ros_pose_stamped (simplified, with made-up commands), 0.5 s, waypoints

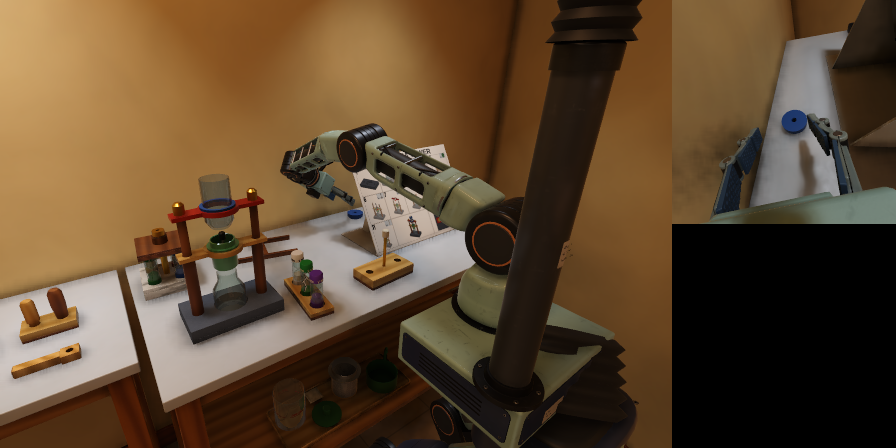R 774 -183 828, 21 -77 -60, -96 -27 1, 80. Base. Camera -260 537 1278, 76 -51 -40, -56 -83 -1
pose: {position: {x: 0.7739, y: -0.1830, z: 0.8275}, orientation: {x: 0.713, y: -0.541, z: 0.354, w: 0.272}}
gripper: {position: 0.0802}
base: {forward: 0.0000, left: 0.0000, turn_left: 0.000}

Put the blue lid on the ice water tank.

pose: {position: {x: 0.7655, y: -0.2217, z: 0.8043}, orientation: {x: 0.691, y: -0.568, z: 0.344, w: 0.285}}
base: {forward: 0.0000, left: 0.0002, turn_left: 0.000}
